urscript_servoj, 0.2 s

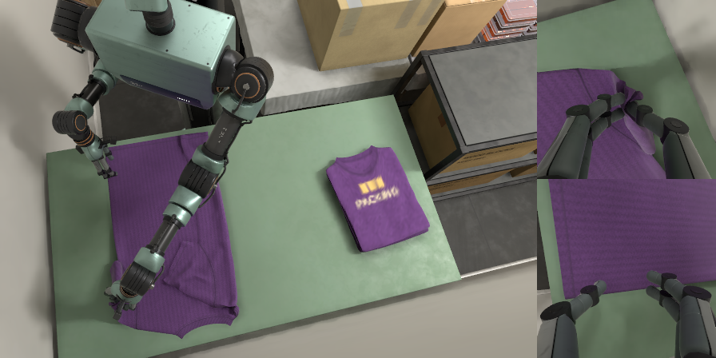R joints -27 6 138 22 -102 -23, 286 -182 62, 11 29 -95, 83 50 25, 55, tips 0 -36 145, 12 35 146, -12 35 147. L joints 39 -14 56 7 -74 95, 681 34 73, 32 -34 -89, -8 -94 33, 1, tips 0 9 144, 12 -10 146, -12 -9 146. Torso joints 751. Base. Camera 618 385 1364, -34 -3 -94, -30 95 8
servoj([-0.4699, 0.1053, 2.4023, 0.3882, -1.7763, -0.4072]) # right
rq_move(145) # right
set_thumb([0.000, -0.036, 0.145]) # right
set_index([0.012, 0.035, 0.146]) # right
set_middle([-0.012, 0.035, 0.147]) # right
servoj([0.6877, -0.2401, 0.9718, 0.1211, -1.2929, 1.6557]) # left
rq_move(253) # left
set_thumb([0.000, 0.009, 0.144]) # left
set_index([0.012, -0.010, 0.146]) # left
set_middle([-0.012, -0.009, 0.146]) # left
set_torso([0.751])
set_base([0.000, 0.000, 0.0000])

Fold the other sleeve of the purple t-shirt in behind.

servoj([-0.4548, 0.1233, 2.3936, 0.3923, -1.8278, -0.4572]) # right
rq_move(144) # right
set_thumb([0.000, -0.037, 0.145]) # right
set_index([0.012, 0.036, 0.147]) # right
set_middle([-0.012, 0.036, 0.147]) # right
servoj([0.6873, -0.2402, 0.9728, 0.1209, -1.2934, 1.6557]) # left
rq_move(255) # left
set_thumb([0.000, 0.007, 0.143]) # left
set_index([0.012, -0.008, 0.145]) # left
set_middle([-0.012, -0.007, 0.145]) # left
set_base([0.000, 0.000, 0.0003])
